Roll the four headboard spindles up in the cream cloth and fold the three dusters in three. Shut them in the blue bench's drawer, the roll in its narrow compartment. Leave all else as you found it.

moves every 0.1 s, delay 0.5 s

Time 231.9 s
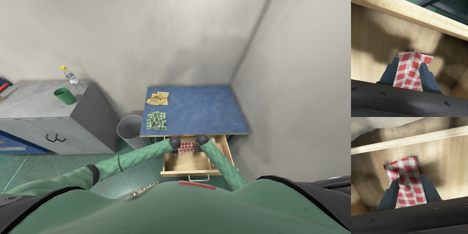C554 R543736343499599517508517402045e608674226 L495736339499598518492482598043e383666277

Re499501503
hold
hold
hold
hold
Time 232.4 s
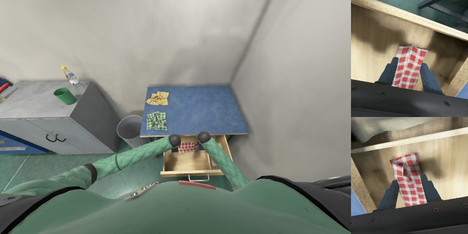C554 R543727343499598517508517402045e610673226 L495726339499598518492482598046e381665278

L500499499
L501499499
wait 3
R495506507507501500495 L502506509506501500494
R491514515513502501500 L505514517513502501500e505500505
R490516517516502501493 L505516519516502501493
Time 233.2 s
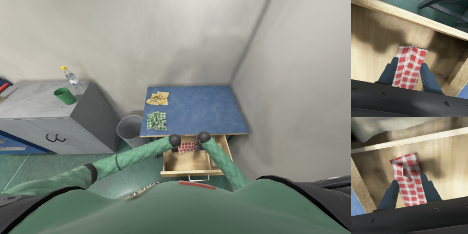C554 R543726343499599517508517402045e610673226 L495727339499598518492482598046e381665278

R491514516516502501493 L504514517516501501500
R493512513516502501500 L503512514516501501495
R495510509515501502497 L502510509515502501500
R497510504511501501500 L502509505510502501500
R499509501 L501509500
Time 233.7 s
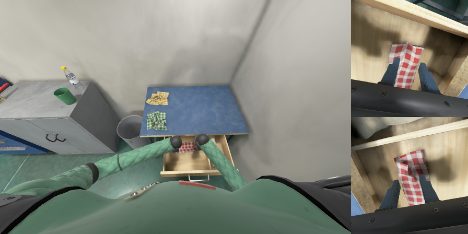C554 R541731347499596528507528404038e608674225 L497731343499596529494471596035e382665279

R499508500 L500509499
R499508499 L499508500
R499507499 L500506500
R500506499 L500504499
R500506499 L500502499
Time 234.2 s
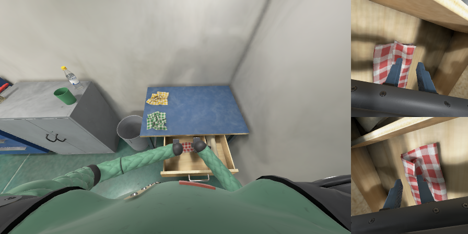C554 R538737353498587550503550413030e604674218 L499737350498587550497450587030e384667277

L499500500
hold
hold
hold
hold
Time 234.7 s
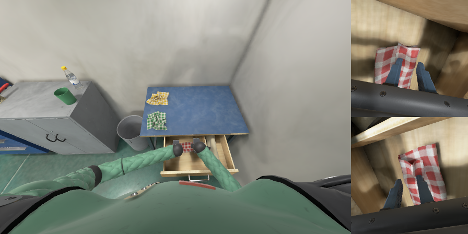C554 R538740353498586550503550414029e603675218 L499742350498587550497450587030e386667276

R500498498
hold
hold
hold
R500499499 L500500499
R500500499
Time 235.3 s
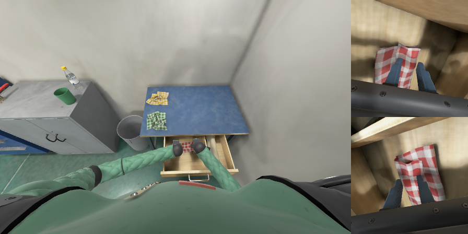C554 R538742353498587550503550414030e603675218 L498741349498587550497450587030e385667276

R500500498 L500500498
L499500497
R500499496 L500500495
R500499494 L500500494
R500499492 L500499492
R500499492 L500499490
R499499491 L500500488
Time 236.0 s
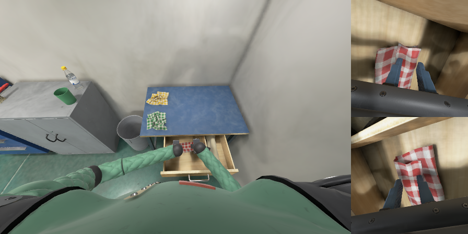C554 R538742352498587550503550414030e603675218 L499742349498587550497450587030e386667276

R499499490 L500500488
R500499493 L500499491
R500499497
hold
hold
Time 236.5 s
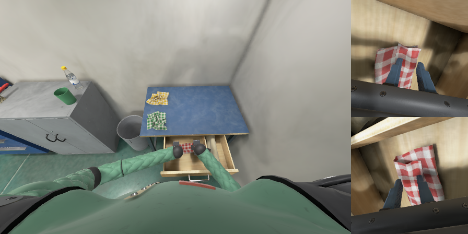C554 R539742349498587550503550414030e604674215 L499742346498587550497450587030e385668274

hold
hold
R500494499497500500500e499502505 L500495500497500500500
R501490499494500500500e500502510 L500491500495500500500
R502490500493500500500 L500490499493500499500
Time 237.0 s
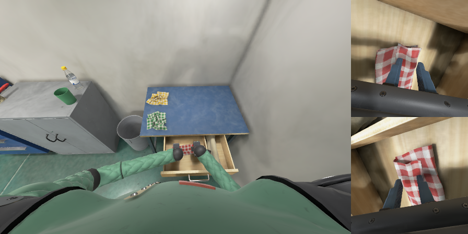C554 R538742347498586550503550414030e604673213 L499742343498587550497450587030e385668273

R502493499493499499500 L499493497492500499500e499496509
R502496496490498499500 L500496496490499499500e501497510
R503498494487498499500 L500498494488499499500
R505500491486497499500 L500500491486499499500
R505500489486497499503 L500500489486499499503
R506500487486497498500 L500500487486499499500
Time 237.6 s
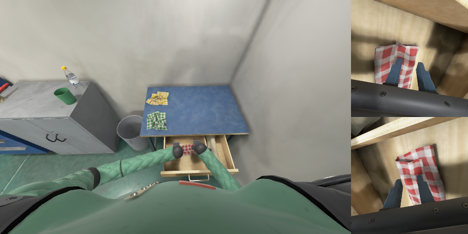C554 R539739347498590544503544410030e605674216 L499739343498590544497456590030e384668274

R506500486486497498500 L500501484486499499504
R507501484486497499500 L499502482486499499500
R508502483486498499500 L500502482487499499500
R505501489491499499500e498501507 L500501488491499500500
Re496502503
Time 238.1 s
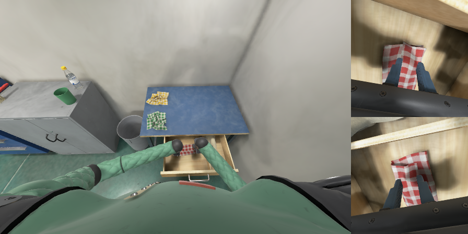C554 R541739343498597523508523403030e608674224 L499739339499597523495477597030e385667277

hold
hold
hold
hold
hold
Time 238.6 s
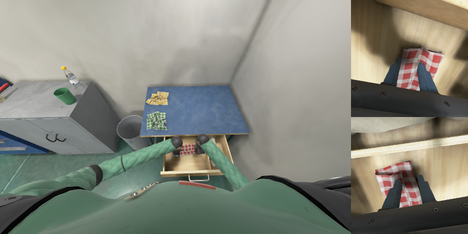C554 R545740336500600500512500401033e610673228 L499740331500600500493500600034e387668277

R500499500
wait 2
R499499499
R500500499
R502503497501500500500 L500503499501501500500
R505506496502500500500 L500507498502502500500
R504505497
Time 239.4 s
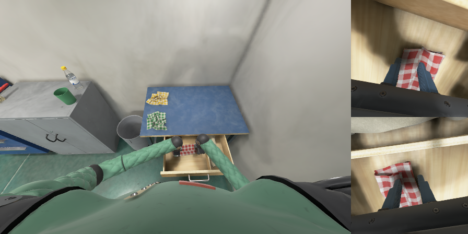C554 R545740336500600500512500401033e609673229 L499740331500600500493500600034e387668277

hold
hold
hold
R499502499 L499504499
R499506499 L499507499
R499506499 L500506499
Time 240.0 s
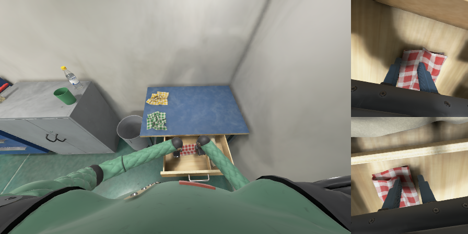C554 R546743335500600502513502401033e611673227 L499742331500600501495499600034e387668277

R499504499 L500504499
hold
R500501499500500500496 L499500499500500500495
R500501500 L499501500
R499500500500500500493 L500501501500500500493
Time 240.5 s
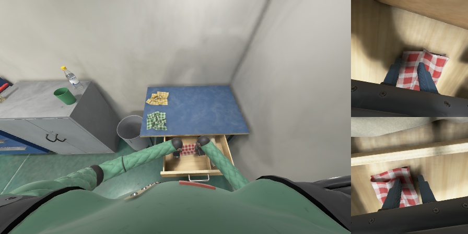C554 R546745335500600502513502401033e610673227 L499744331500600501494499600034e387668276

R499500501500500500495 L499500502
R499500502499500500493 L499500502500500500493
R499500503 L499501503
R499501503500500500495 L499500503500500500493
R499501504 L499500504
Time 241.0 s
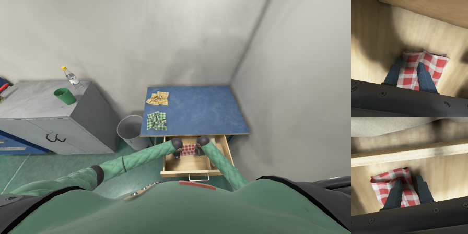C554 R546745336500600502512502401026e610673227 L499745332500600502494498600027e388668277

R499500504500500500495 L499501503499500500496
R499501504 L499501503
R500501502500500500497 L499500503500500499497
R500501501 L499501502
R500501501500500500503 L499501501500500500506
